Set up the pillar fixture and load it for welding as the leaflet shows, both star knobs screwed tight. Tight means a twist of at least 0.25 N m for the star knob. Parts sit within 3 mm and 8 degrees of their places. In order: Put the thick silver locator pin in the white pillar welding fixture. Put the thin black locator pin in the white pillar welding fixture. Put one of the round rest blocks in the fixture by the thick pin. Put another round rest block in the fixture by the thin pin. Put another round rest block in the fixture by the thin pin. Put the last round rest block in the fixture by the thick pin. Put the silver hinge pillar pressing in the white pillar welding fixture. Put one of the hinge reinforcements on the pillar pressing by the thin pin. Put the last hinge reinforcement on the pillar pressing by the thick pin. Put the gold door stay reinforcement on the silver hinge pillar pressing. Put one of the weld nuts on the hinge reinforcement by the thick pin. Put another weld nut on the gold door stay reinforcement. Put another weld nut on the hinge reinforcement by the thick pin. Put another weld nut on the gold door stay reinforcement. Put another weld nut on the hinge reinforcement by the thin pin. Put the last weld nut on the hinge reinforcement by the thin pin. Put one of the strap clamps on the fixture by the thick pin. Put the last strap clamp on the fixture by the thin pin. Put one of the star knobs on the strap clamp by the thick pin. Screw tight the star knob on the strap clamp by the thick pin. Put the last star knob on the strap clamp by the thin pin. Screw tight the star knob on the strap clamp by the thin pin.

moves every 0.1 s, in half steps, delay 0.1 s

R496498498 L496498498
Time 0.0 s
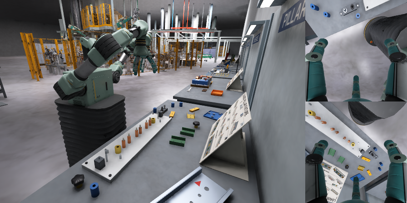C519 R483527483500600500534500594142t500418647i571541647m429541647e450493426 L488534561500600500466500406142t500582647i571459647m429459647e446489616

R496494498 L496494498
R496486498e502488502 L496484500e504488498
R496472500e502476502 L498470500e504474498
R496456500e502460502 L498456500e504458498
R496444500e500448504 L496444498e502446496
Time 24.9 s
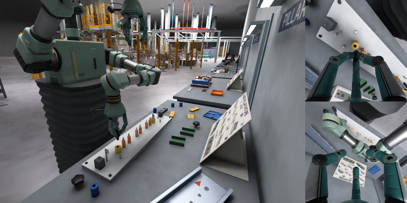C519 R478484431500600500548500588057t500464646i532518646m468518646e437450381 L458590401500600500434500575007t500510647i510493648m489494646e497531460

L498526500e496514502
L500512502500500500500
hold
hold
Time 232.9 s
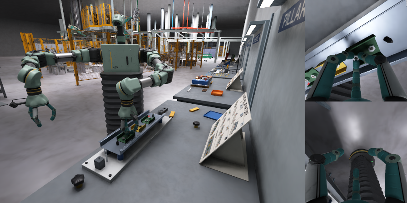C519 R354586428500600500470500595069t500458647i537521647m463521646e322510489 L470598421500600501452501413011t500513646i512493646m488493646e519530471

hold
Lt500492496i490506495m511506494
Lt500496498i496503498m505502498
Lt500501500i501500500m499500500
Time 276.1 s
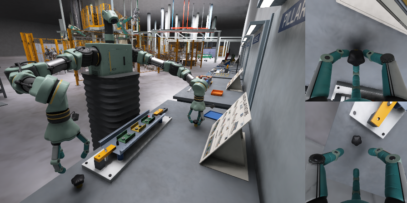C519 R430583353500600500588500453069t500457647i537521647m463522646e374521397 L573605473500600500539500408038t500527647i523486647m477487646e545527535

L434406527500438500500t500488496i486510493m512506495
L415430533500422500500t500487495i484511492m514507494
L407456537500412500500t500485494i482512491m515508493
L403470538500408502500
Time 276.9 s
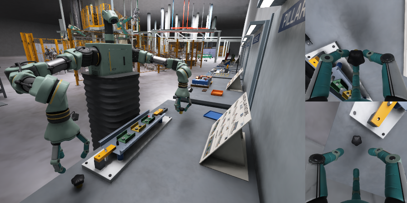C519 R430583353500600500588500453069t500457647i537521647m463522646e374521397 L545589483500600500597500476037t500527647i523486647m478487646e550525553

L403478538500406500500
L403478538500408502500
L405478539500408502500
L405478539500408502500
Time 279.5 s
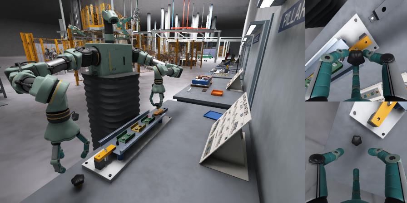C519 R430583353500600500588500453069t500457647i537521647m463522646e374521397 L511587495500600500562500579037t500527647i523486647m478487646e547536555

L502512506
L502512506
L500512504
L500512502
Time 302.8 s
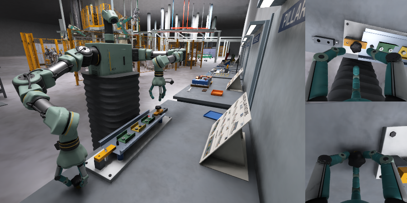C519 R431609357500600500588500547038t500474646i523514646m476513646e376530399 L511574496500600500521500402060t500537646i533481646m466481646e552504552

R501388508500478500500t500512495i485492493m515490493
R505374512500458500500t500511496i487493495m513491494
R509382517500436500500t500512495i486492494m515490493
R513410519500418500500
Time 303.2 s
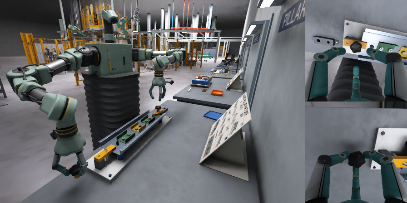C519 R431591359500600500578500563038t500474646i523514646m476513646e373522397 L511574496500600500521500402060t500537646i533481646m466481646e552504552

R514438521500410500500
R514462521500406500500
R514478521500406500500
R512488521500406500500
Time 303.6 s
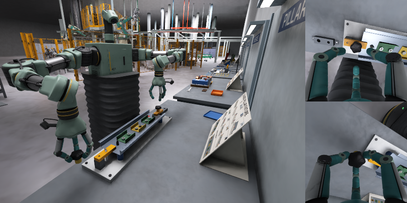C519 R434583361500600500536500593038t500474646i523514646m476513646e372517397 L511574496500600500521500402060t500537646i533481646m466481646e552504552

R512492523500406500500
R512494523500404500500
R514496523500404500500
R514496523500404500500
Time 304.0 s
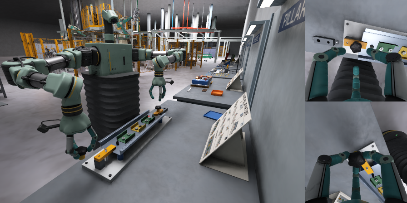C519 R436583365500600500482500598038t500474646i523514646m476513646e373516396 L511574496500600500521500402060t500537646i533481646m466481646e552504552

R514496523500406500500
R512494523500406500500
R512494523500406500500
R512494521498406500500
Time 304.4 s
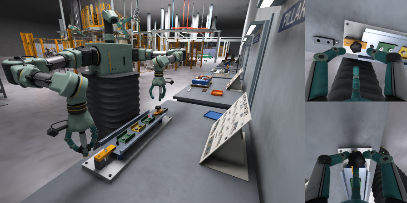C519 R438583368500600501434500575038t500474646i523514646m476513646e374515396 L511574496500600500521500402060t500537646i533481646m466481646e552504552

R512494523500406498500
R512494521500406498500
R512496523500406500500
R512496523500404500500
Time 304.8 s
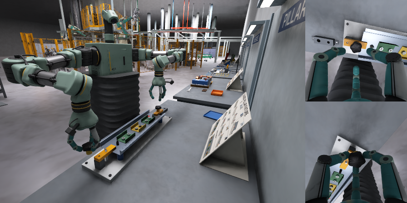C519 R440582371500600501405500531038t500474646i523514646m476513646e374514396 L511574496500600500521500402060t500537646i533481646m466481646e552504552

R512494523500404500500
R512494523500406500500
R512494523500406500500
R510496523500406500500
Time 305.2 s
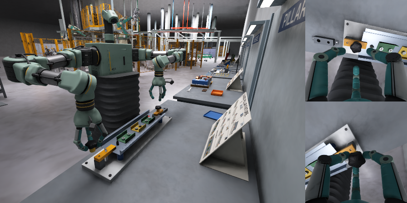C519 R442582374500600501401500484038t500474646i523514646m476513646e376513396 L511574496500600500521500402060t500537646i533481646m466481646e552504552

R510496521500406498500
R510496521500406498500
R510494521500406498500e510484497
R510494523500406500500e512486497
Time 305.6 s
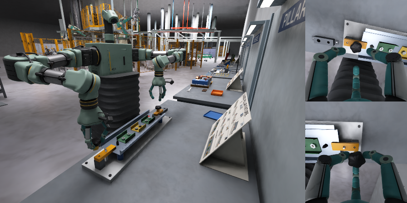C519 R444582377500600501424501435038t500474646i523514646m476513646e376512395 L511574496500600500521500402060t500537646i533481646m466481646e552504552

R510494523500404500500e518486495
R510494521500406500500
R512496521500406500500
R512496521500406500500
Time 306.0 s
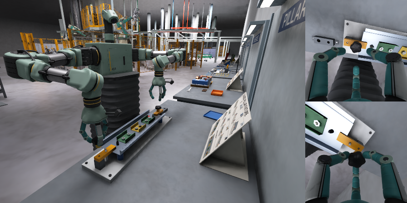C519 R446582380500600501468501405038t500474646i523514646m476513646e378509395 L511574496500600500521500402060t500537646i533481646m466481646e552504551

R512496521498404500500
R510500521500404500500
R511504519500406500500
R511508519500414500500t499512495i487491494m515489493
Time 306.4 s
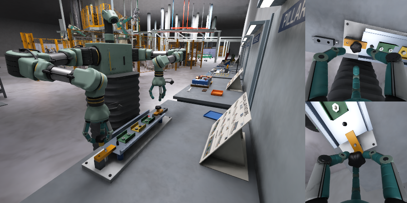C519 R448582383500600500528501404038t500474646i523514646m476513646e380508394 L511574496500600500521500402060t500537646i533481646m466481646e552504551

R509514517500426500500
R507518513500446500500
R503518508500468500500
R502512504
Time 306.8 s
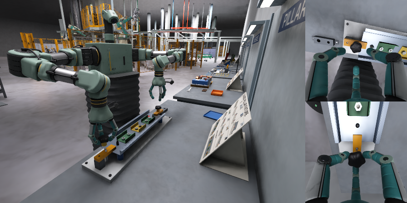C519 R449585385499600500560501420038t500474646i523513646m476513646e382509394 L511574496500600500521500402060t500537646i533481646m466481646e552504551

hold
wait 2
R500496504
R500496504500498500500
hold
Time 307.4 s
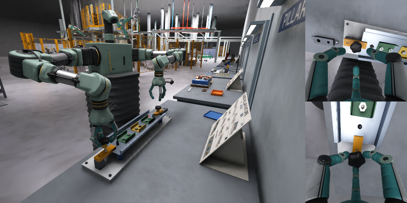C519 R449586385500600500561500421038t500474646i523513646m476513646e382509394 L511574496500600500521500402060t500537646i533481646m466481646e552504551

Rt499513495i488492495
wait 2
R500498504
R500502504
R500506504498500498500
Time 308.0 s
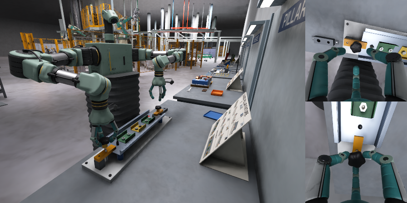C519 R449587385499600500562501422038t500474646i523513646m476513646e382509394 L511574496500600500521500402060t500537646i533481646m466481646e552504551

R502508504
R502508502
R500508502
R500510502
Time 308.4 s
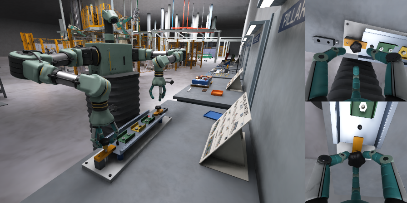C519 R450589385500600500562500422038t500474646i523513646m476513646e382510394 L511574496500600500521500402060t500537646i533481646m466481646e552504551

R500510504
R500508504t499513495m516489492
R500508504
R500506504
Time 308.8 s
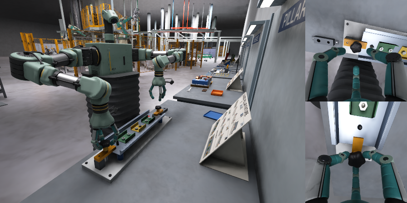C519 R450591385500600500562500422038t500474646i523513646m476513646e382511394 L511574496500600500521500402060t500537646i533481646m466481646e552504551

hold
R500502504t499512495m515490493
R500496502
hold
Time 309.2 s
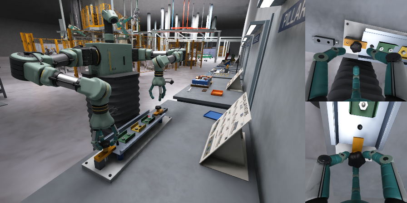C519 R450591385501600500562499422038t500474646i523513646m476513646e382511394 L511574496500600500521500402060t500537646i533481646m466481646e552504551

hold
Rt499513495m516489492
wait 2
R500498504500544500500
R500498504500586500500
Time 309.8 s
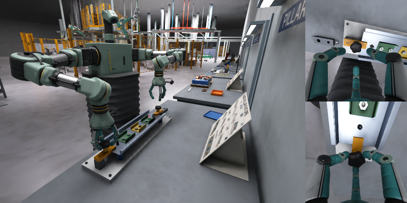C519 R450591385500600500559500420038t500473646i524513646m476513646e382511394 L511574496500600500521500402060t500537646i533481646m466481646e552504551

R500498504500622500500
R500498504500632502500
R502498504500634502500
R502496504500636502500
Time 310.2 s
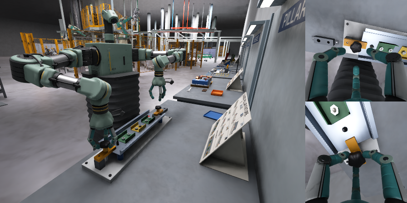C519 R450591385499600500483500401038t500474646i524513646m477513646e382514394 L511574496500600500521500402060t500537646i533481646m466481646e552504551

R502496504498636500500t499513495i488494496m515488493
R502498504498636500500
R502498504498636500500
R500498502500636500500
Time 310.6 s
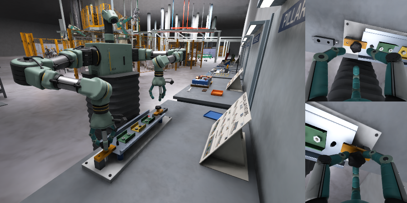C519 R450591386499600500419499441038t500474646i524513646m476513646e382516395 L511574496500600500521500402060t500537646i533481646m466481646e552504551

R500498502500636500500
R500498502500636500500
R500498502500636500500
R500498502500636500500
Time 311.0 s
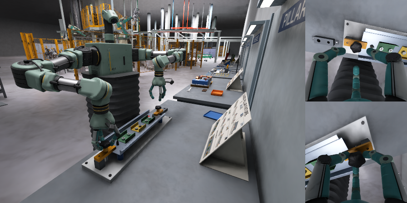C519 R450591385499600500400499505038t500474646i524513646m476513646e381519395 L511574496500600500521500402060t500537646i533481646m466481646e552504551

R500498502500636500500
R500498502500634500500
R500498502500634500500
R500498502500634500500
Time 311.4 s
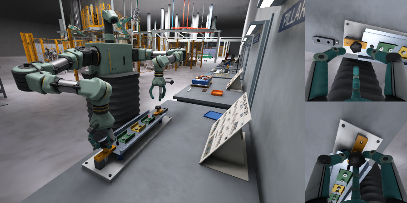C519 R450591385500600501439499579038t500474646i524513646m476513646e381522396 L511574496500600500521500402060t500537646i533481646m466481646e552504551

R500498502500636500500
R498498502500636500500
R498498502500636500500
R498498502500636500500
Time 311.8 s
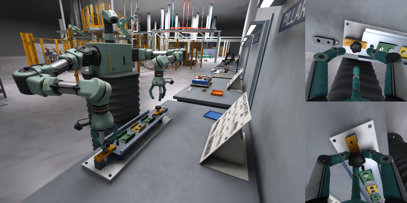C519 R450591385500600501501499600038t500474646i524513646m476513646e380526397 L511574496500600500521500402060t500537646i533481646m466481646e552504551

R498498502500636500500
R498498504500636500500
R498498504500636500500
R498498504500636500500
